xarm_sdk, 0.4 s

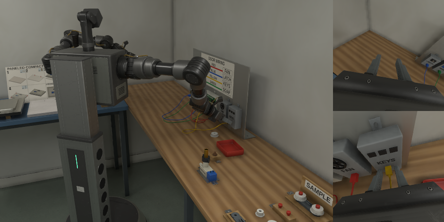R 246 -725 915, 50 -65 -57, -79 -61 0, 34. L 700 16 1140, 77 -42 -47, -48 -88 0, 42. Base. Camera -1353 -913 1568, 89 31 -35, 32 -95 -2
right.set_servo_cartesian([245.7, -724.8, 915.3, 179.5, -55.2, -51.8])
right.set_gripper_position(262)
left.set_servo_cartesian([700.1, 15.8, 1140.3, -179.8, -61.9, -29.0])
left.set_gripper_position(324)
base.move(0.0, 0.0, 0.0)

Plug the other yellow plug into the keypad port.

right.set_servo_cartesian([240.7, -718.4, 928.2, 179.6, -55.4, -51.6])
left.set_servo_cartesian([700.4, 15.2, 1140.1, -179.8, -61.9, -29.0])
base.move(0.1, 0.0, 0.0)
